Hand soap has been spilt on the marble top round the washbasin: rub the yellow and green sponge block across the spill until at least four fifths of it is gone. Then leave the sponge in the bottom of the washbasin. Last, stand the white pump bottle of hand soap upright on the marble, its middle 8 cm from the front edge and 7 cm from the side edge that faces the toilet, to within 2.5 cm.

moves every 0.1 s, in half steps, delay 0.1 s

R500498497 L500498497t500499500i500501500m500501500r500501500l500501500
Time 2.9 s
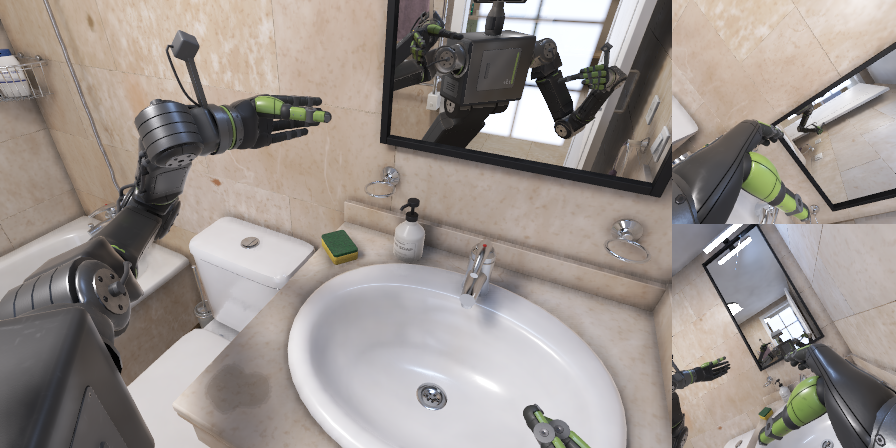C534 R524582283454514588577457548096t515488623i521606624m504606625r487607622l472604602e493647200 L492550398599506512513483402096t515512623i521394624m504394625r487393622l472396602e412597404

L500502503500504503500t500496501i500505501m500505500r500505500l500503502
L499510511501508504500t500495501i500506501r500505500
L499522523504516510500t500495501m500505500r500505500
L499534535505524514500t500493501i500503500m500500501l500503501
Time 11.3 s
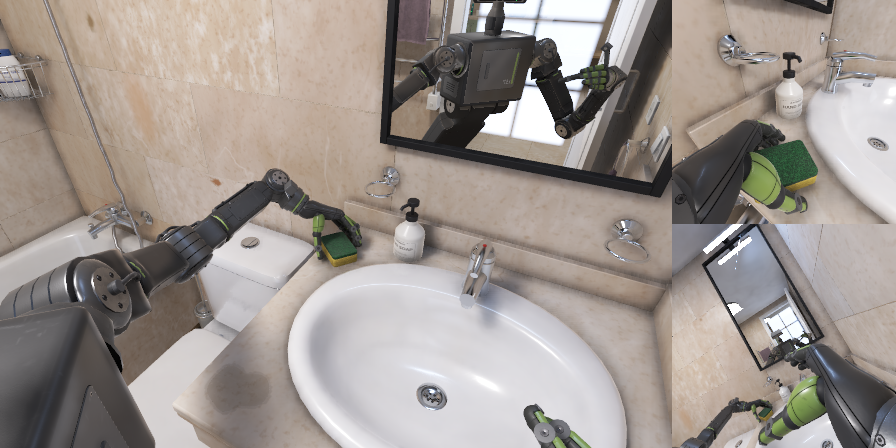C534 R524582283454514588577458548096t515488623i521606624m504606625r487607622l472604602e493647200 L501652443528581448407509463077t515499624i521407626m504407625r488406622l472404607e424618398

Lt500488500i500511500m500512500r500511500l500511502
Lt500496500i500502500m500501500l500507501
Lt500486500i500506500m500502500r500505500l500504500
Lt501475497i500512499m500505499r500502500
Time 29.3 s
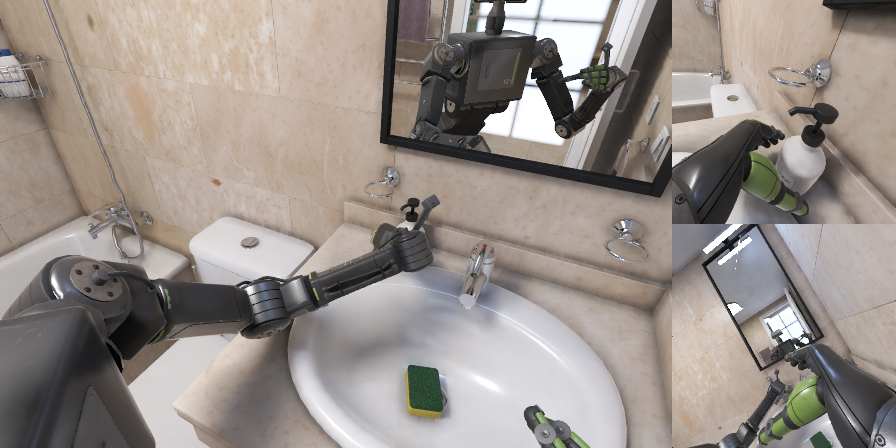C534 R524582283454514588577458548096t515488623i521606624m504606625r487607622l472604602e493647200 L542645440550567555574500433094t515508624i521399626m504399625r488398622l472399604e466630374

L516504524
L506500510
L501498502
hold
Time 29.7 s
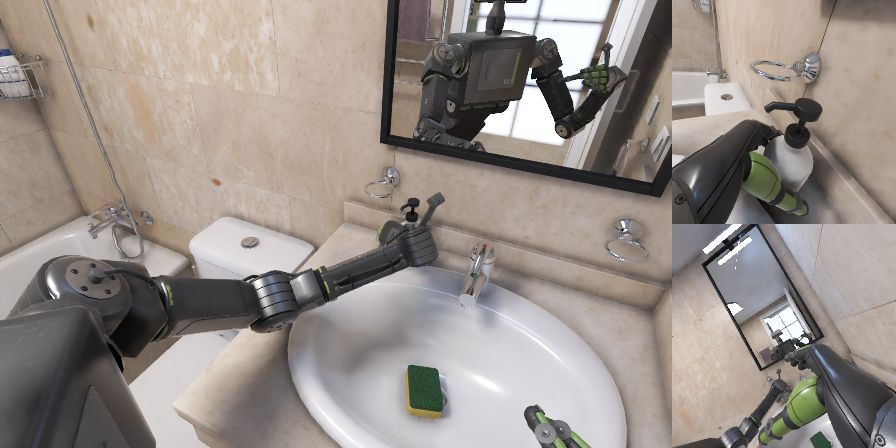C534 R524582283454514588577458548096t515488623i521606624m504606625r487607622l472604602e493647200 L544646443550567555574500433094t515508624i521399626m504399625r488398622l472399604e468627374

hold
Lt500488500i500511500m500511500r500512500l500510504
hold
Lt500490500i500509499m500511500r500511500l500511504
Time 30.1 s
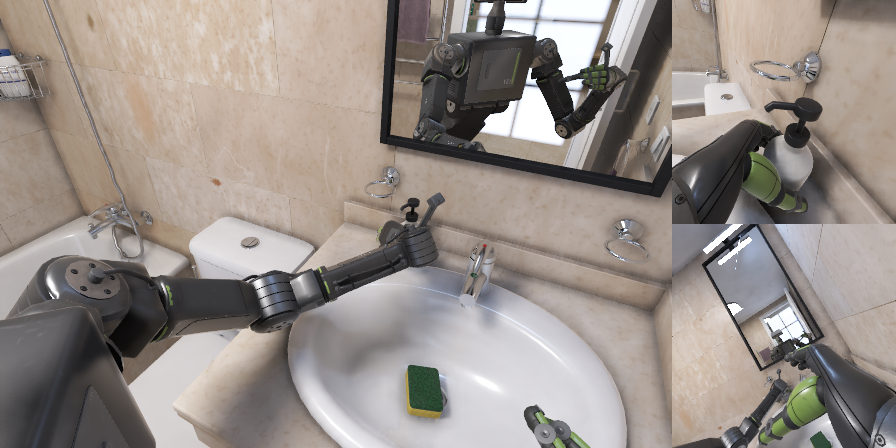C534 R524582283454514588577458548096t515488623i521606624m504606625r487607622l472604602e493647200 L544646443550567555574500433081t515501625i521406626m504405626r488405622l472406607e468627374

Lt499490500i500509500m500512500r500511500l500505501
Lt499498500i500499500m500502500r500505500l500500499
Lt500494500i500501500r500503500l499498499
Lt501485500i500504500m500501500l499497498
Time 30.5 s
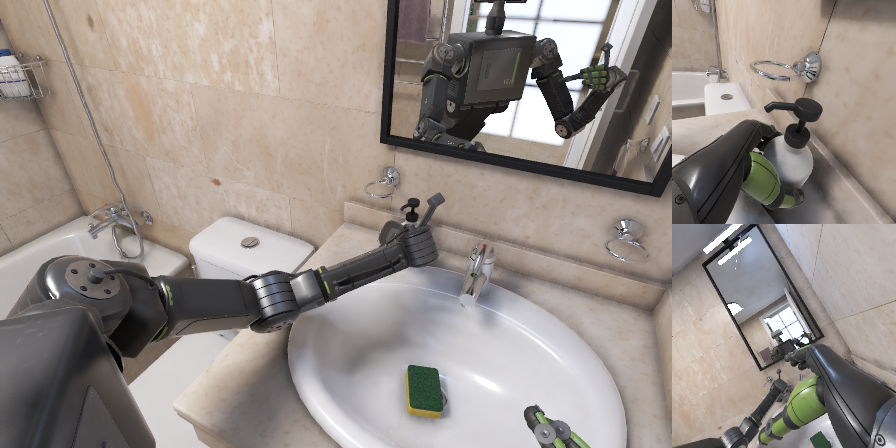C534 R524582283454514588577458548096t515488623i521606624m504606625r487607622l472604602e493647200 L544646443550567555574500433068t515495625i521412626m504413626r488415622l474417611e468627374

Lt501478498i500509500m500504499r500502500
L496490498m500505499r500503500
L495476497t500480498i499510500m500507499l499498498
L488460486500504500500i499511499
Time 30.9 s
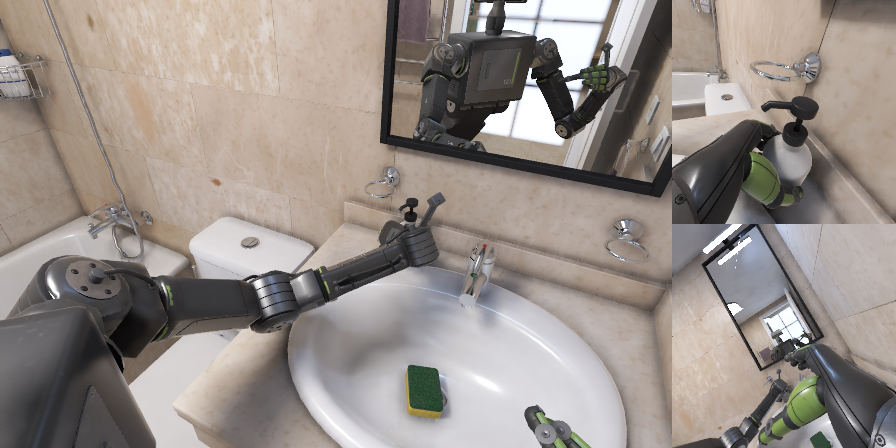C534 R524582283454514588577458548096t515488623i521606624m504606625r487607622l472604602e493647200 L544645443550567555574500433064t515491625i521413626m504412625r487414622l473417611e468627374

L482448471500510500500m501508499e474510515
L474446459500514500500e462516517
L472454453502518499500e457520514
L476466457502516499500
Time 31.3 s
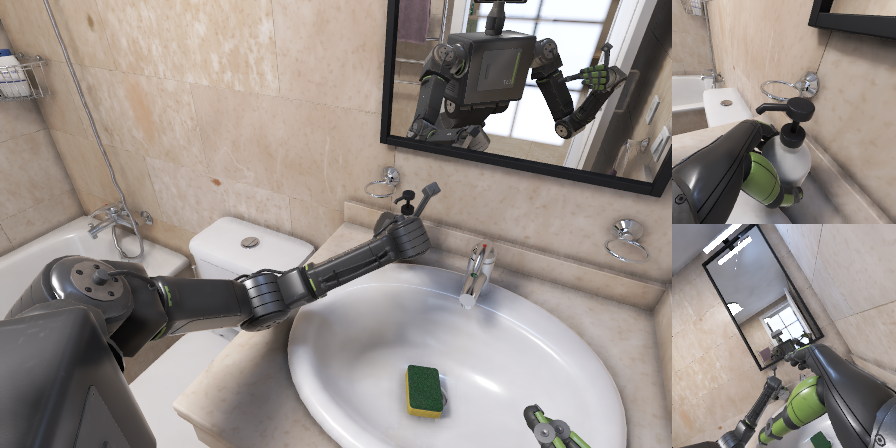C534 R524582283454514587577457548096t515488623i521606624m504606625r487607622l472604602e493647200 L540635435555567550567500426064t515492625i521414625m504412625r487414622l472415609e460631377

L482478471500512500500
L491486484
L496492493500502500500
hold
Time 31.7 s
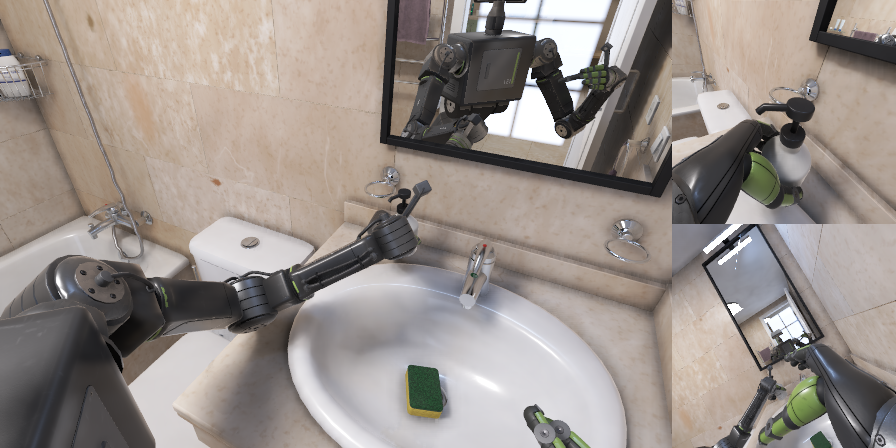C534 R524582283454514588577458548096t515488623i521606624m504606625r487607622l472604602e493647200 L538633431558567547563500422064t515492625i521414625m504412625r487414622l472415609e457632378

hold
hold
hold
L491492492500508500500
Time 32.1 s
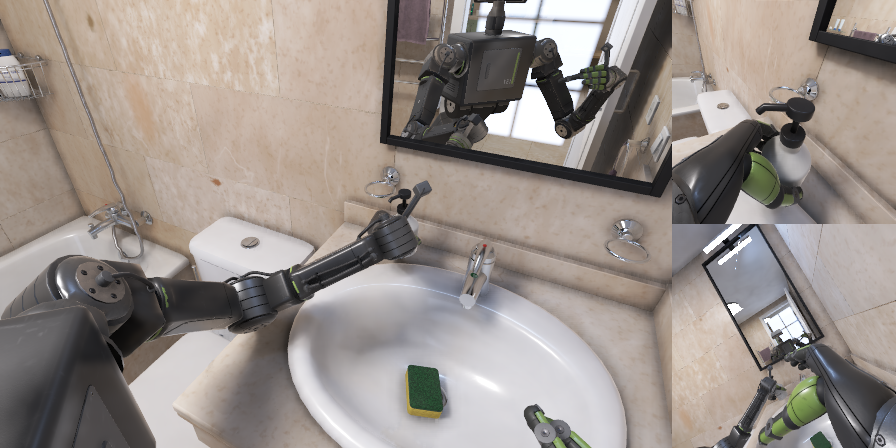C534 R524582283454514588577458548096t515488623i521606624m504606625r487607622l472604602e493647200 L538633431558567547563500422064t515492625i521414625m504412625r487414622l472415609e457632378

L481490485500516500500
L468484475500524500500
L459482469500532500500
L454480466502536499500
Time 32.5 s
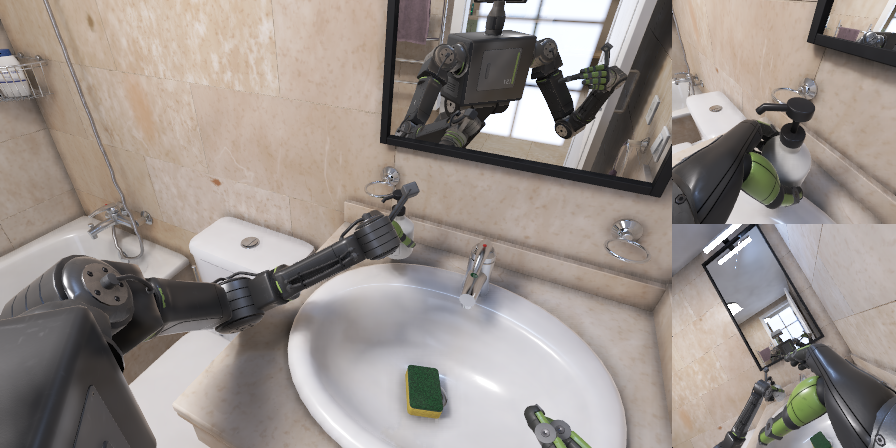C534 R524582283454514587577458548096t515488623i521606624m504606625r487607622l472604602e493647200 L532631427565567536549500413064t515492625i521414625m504412625r487414622l472415609e446635381

L453480464500538500500e413502526
L454478463500538500500e413494526
L454478463500538500500e415492522
L456480462500538500500e415490516
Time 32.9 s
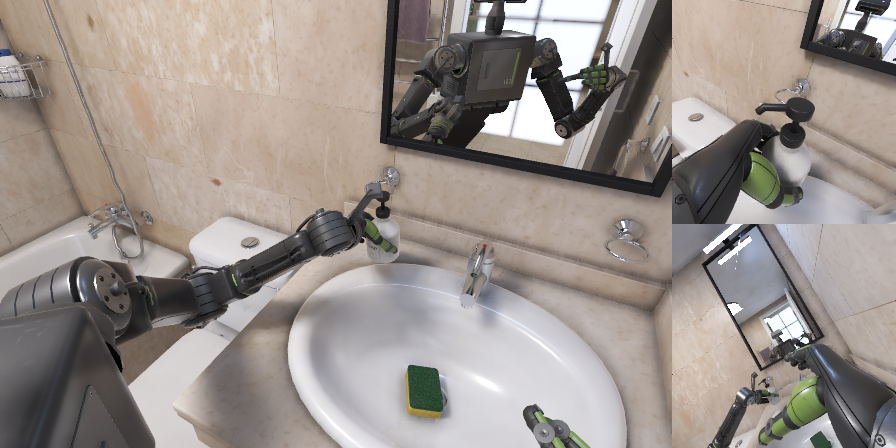C534 R524582283454514588577458548096t515488623i521606624m504606625r487607622l472604602e493647200 L522627419572567517523500403064t515492625i521414625m504412625r487414622l472415609e427635386

L456480462500538500500
L456480462500538500500
L456482462500538500500
L454484460501540502500
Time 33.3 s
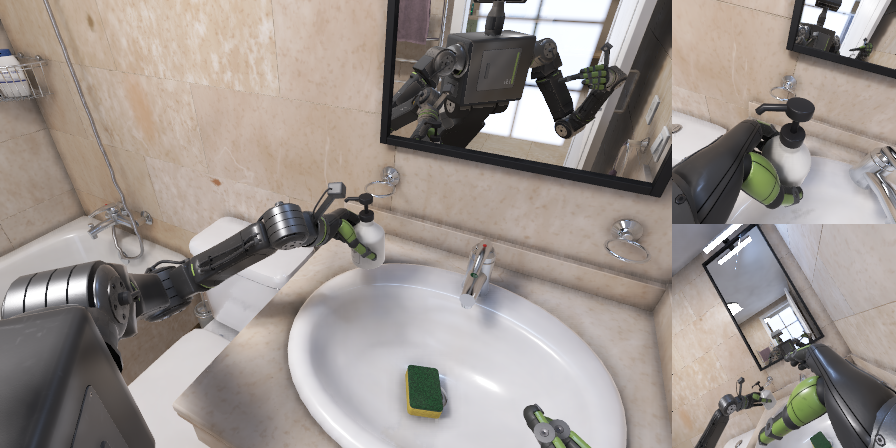C534 R524582283454514587577458548096t515488623i521606624m504606625r487607622l472604602e493647200 L513624410574567496495500400064t515492625i521414625m504412625r487414622l472415609e410633387

L453484462501538502500
L452486460500538500500
L453488459500538500500e438496478
L452492457500538500500e441496475
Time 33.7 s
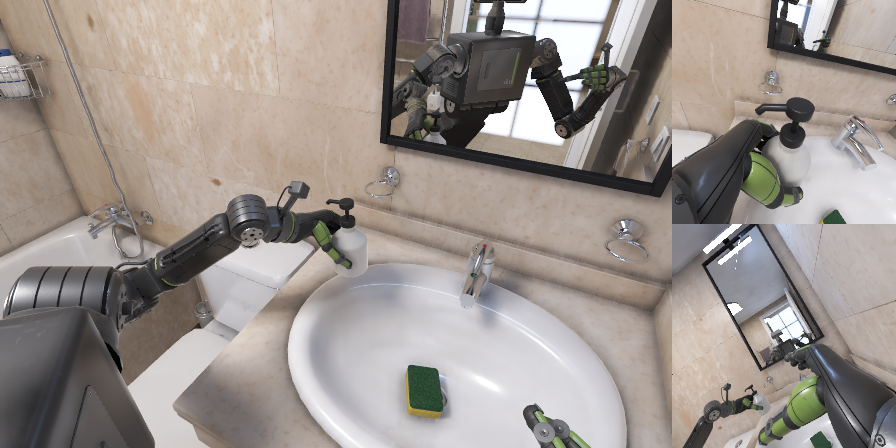C534 R524582283454514587577458548096t515488623i521606624m504606625r487607622l472604602e493647200 L503622401570567475467500406064t515492625i521414625m504412625r487414622l472415609e396631383

L449494457500538500500e444498472
L448498456500538500500
L448500453500540500500
L448502450500540500500
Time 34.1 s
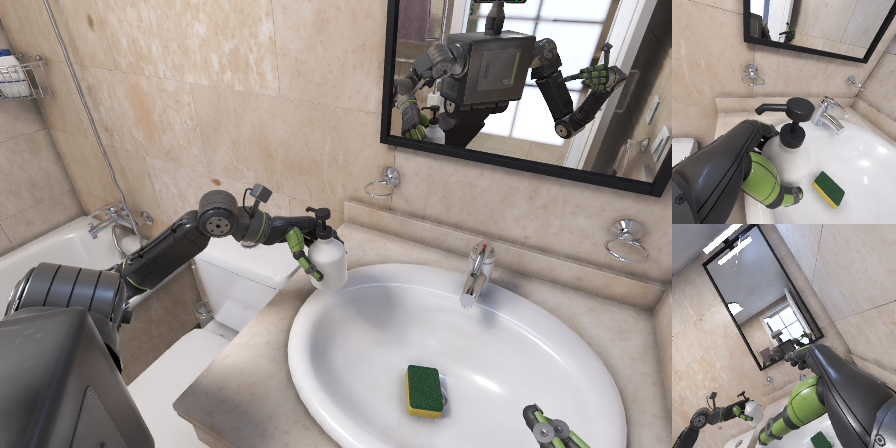C534 R524582283454514587577458548096t515488623i521606624m504606625r487607622l472604602e493647200 L493622393562567459445500417064t515492625i521414625m504412625r487414622l472415609e388631378

L445506450500538500500
L444512448498538501500
L441516445498540501500
L440518444500540500500
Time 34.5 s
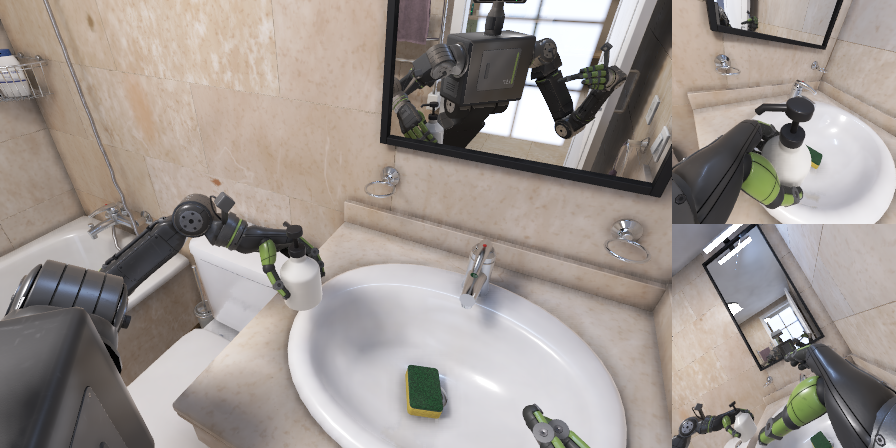C534 R524582283454514587577457548096t515488623i521606624m504606625r487607622l472604602e493647200 L479625380546567441421500438064t515492625i521414625m504412625r487414622l472415609e378633368

L438522442501540502500
L440524441500540503500
L439524439498540501500
L439526439498540501500
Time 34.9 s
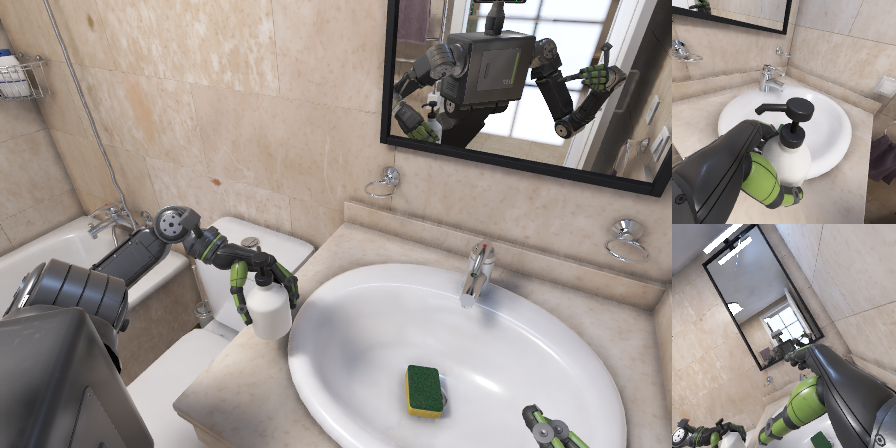C534 R524582283454514588577457548096t515488623i521606624m504606625r487607622l472604602e493647200 L465630368528567431407500463064t515492625i521414625m504412625r487414622l472415609e372634358

L443530441498538501500
L454538447500534500500
L465544454500530500500
L477546462500522503500
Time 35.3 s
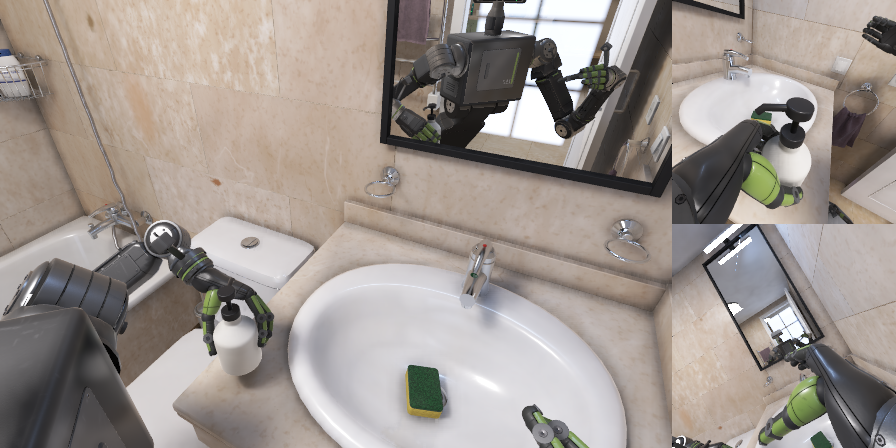C534 R524582283454514588577457548096t515488623i521606624m504606625r487607622l472604602e493647200 L455637357512567427401501485064t515492625i521414625m504412625r487414622l472415609e369634352

L486544472500516503500
L494532487
L499520496
hold
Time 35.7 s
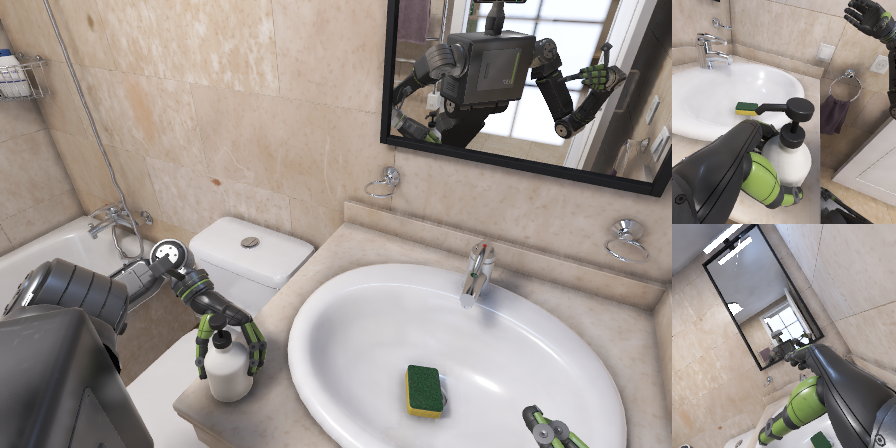C534 R524582283454514588577457548096t515488623i521606624m504606625r487607622l472604602e493647200 L452646352504567426400500494064t515492625i521414625m504412625r487414622l472415609e368635346

Lt500480498i500509500m500507500r501504499
hold
hold
hold
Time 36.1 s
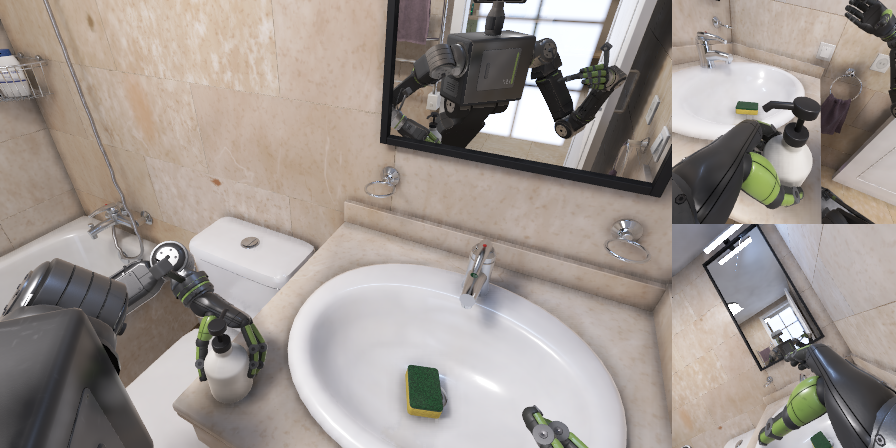C534 R524581283454514588577457548096t515488623i521606624m504606625r487607622l472604602e493647200 L452646352504567426400500494064t515492625i521414625m504413625r488414621l472415609e368635346

hold
hold
L502500499t499490500i500505501m500503500r500502500
L502498499t501500500i500501500m500501500r500501500
